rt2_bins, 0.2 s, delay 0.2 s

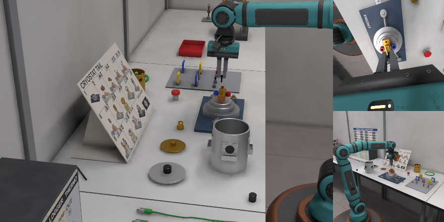R 461 -235 170, 0 -1 -100, 94 -35 0, 9. Camera 953 1374 827, -16 -89 -44, -99 17 1

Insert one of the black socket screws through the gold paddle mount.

0 128 129 124 128 128 128 254
